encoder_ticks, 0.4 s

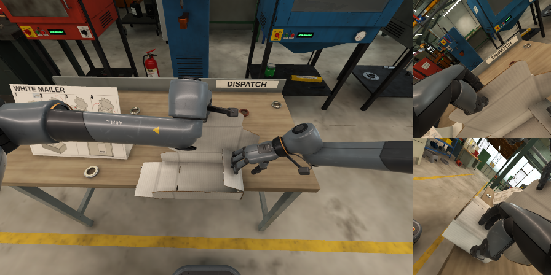R joints 64 76 -103 103 -18 34 67, 449 -137 899, 1 24 -97, 0 97 24, 51, tips 17 13 124, 27 80 124, 6 80 125, -16 81 121. L joints 72 53 -76 128 34 -82 92, 537 6 1075, 16 -2 -99, -98 7 -16, 0, tips 17 -39 122, 24 -53 123, 6 -52 123, -13 -51 121. Torso joints 712. Base. Head 0 50. Camera 126 -1 1463, 64 0 -77, 0 -100 0
2774,2913,873,3216,1844,2439,2805,51,17,13,124,27,80,124,6,80,125,-16,81,121,2872,2647,1178,3504,2434,1110,3091,0,17,-39,122,24,-53,123,6,-52,123,-13,-51,121,712,0,0,2048,2048,2617

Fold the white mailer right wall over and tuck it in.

2833,2833,806,3203,1786,2355,2900,39,17,16,124,26,77,126,6,77,125,-16,78,121,2872,2647,1179,3506,2436,1108,3091,0,21,-62,112,23,-40,117,6,-46,120,-12,-47,119,712,0,0,2048,2048,2617
